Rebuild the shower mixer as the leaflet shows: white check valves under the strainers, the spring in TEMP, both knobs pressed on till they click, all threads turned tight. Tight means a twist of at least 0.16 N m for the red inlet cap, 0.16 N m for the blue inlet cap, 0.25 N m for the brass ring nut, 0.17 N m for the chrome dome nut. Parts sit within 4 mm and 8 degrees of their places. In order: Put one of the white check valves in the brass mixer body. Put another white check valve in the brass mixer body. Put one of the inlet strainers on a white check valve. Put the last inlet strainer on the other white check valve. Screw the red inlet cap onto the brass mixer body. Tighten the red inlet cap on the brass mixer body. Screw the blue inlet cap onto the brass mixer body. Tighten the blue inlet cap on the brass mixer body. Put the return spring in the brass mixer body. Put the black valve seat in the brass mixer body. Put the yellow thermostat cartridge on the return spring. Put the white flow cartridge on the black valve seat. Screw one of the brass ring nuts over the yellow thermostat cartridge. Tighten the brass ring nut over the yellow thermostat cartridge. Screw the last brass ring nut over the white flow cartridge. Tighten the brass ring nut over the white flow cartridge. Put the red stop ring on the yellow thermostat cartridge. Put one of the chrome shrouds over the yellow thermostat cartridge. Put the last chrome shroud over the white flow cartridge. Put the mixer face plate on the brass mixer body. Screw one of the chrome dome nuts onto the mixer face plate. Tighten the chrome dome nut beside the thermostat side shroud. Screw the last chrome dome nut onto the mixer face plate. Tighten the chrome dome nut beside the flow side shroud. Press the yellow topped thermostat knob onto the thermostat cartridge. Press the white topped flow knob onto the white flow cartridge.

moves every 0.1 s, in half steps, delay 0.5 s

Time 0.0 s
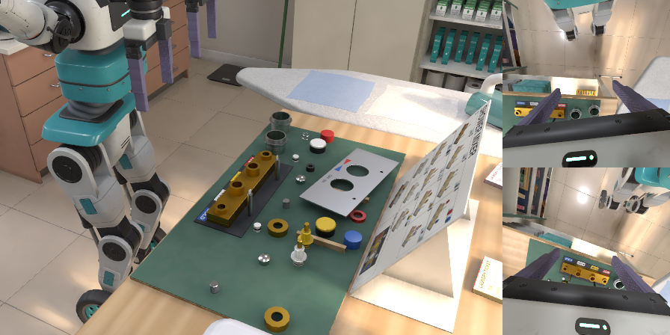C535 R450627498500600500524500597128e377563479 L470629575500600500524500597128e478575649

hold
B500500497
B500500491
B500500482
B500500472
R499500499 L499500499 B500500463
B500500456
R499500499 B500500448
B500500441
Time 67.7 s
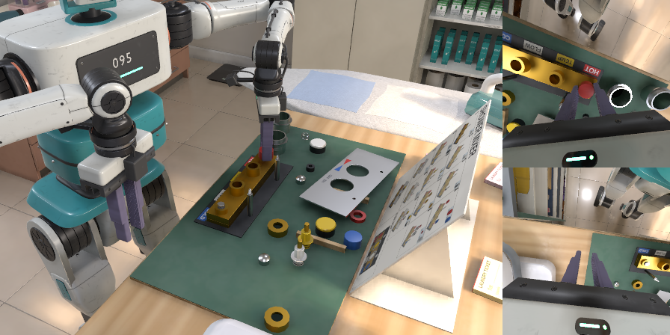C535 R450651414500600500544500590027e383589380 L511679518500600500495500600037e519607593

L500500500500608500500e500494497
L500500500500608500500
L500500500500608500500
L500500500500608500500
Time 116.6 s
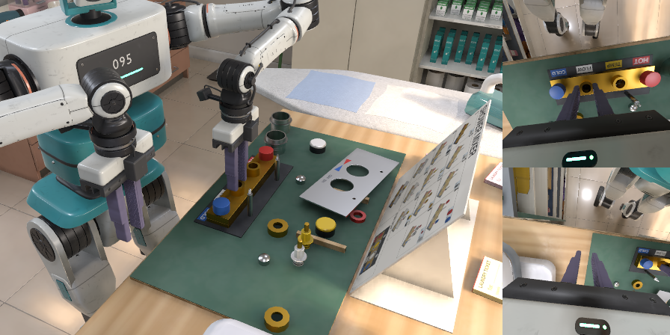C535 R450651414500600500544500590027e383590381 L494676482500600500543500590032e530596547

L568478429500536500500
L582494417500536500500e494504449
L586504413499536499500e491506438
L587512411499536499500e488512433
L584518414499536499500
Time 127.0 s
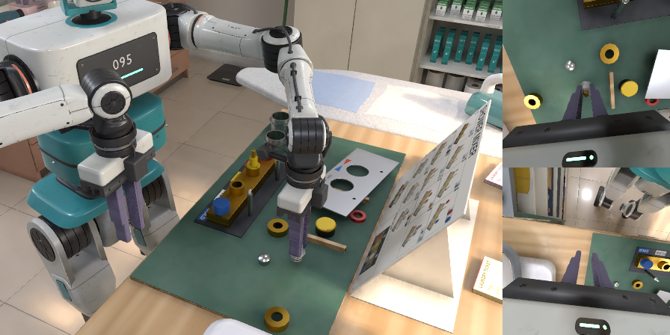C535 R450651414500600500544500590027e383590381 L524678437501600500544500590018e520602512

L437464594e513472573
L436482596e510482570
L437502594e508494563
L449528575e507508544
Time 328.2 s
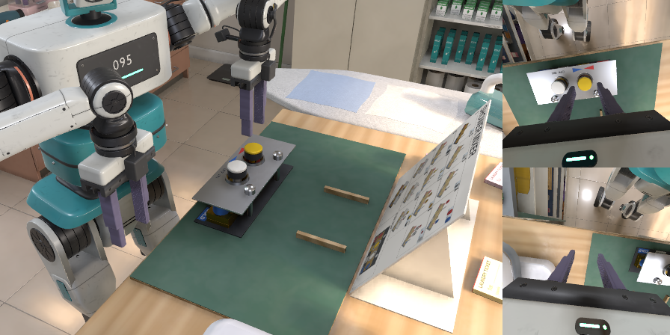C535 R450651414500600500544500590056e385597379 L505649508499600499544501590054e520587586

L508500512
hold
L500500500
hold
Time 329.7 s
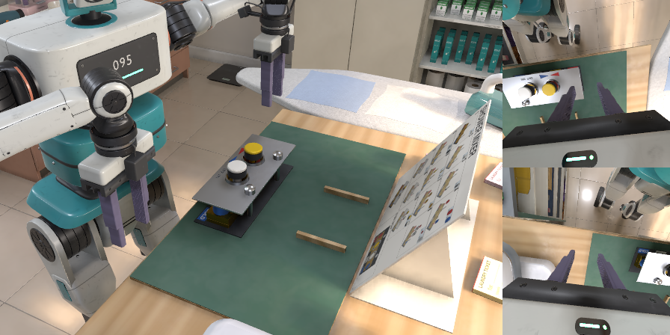C535 R450651414500600500544500590056e385597379 L514647531499600500544500590054e510599604

done
